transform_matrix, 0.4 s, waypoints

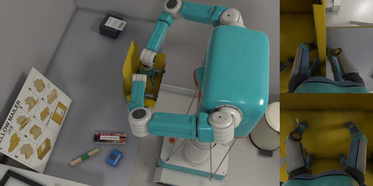R 398 -139 813, 0 0 -100, 71 70 0, 122, tips 0 -68 123, 68 0 123, 0 68 123, -68 0 123. L 409 25 821, 0 1 -100, -69 73 1, 12, tips 0 5 123, 21 0 119, 0 -21 119, -5 0 124. Base. Camera 247 824 2283, 10 -51 -86, -98 -22 2
right matrix: -0.701 0.713 0.001 0.398 0.713 0.701 0.001 -0.139 0.000 0.001 -1.000 0.813; gripper: 0.122; thumb: 0.000 -0.068 0.123; index: 0.068 0.000 0.123; middle: 0.000 0.068 0.123; ring: -0.068 0.000 0.123
left matrix: -0.727 -0.687 0.001 0.409 -0.687 0.727 0.009 0.025 -0.007 0.006 -1.000 0.821; gripper: 0.012; thumb: 0.000 0.005 0.123; index: 0.021 0.000 0.119; middle: 0.000 -0.021 0.119; ring: -0.005 0.000 0.124
base: 0.000 0.000 0.000

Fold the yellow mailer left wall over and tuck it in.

right matrix: -0.700 0.714 0.001 0.397 0.714 0.700 0.004 -0.140 0.002 0.004 -1.000 0.804; gripper: 0.107; thumb: 0.000 -0.062 0.124; index: 0.063 0.000 0.125; middle: 0.000 0.065 0.124; ring: -0.064 0.000 0.125
left matrix: -0.726 -0.687 0.000 0.409 -0.687 0.726 0.007 0.024 -0.005 0.006 -1.000 0.821; gripper: 0.013; thumb: 0.000 0.007 0.122; index: 0.023 0.000 0.119; middle: 0.000 -0.022 0.119; ring: -0.006 0.000 0.123
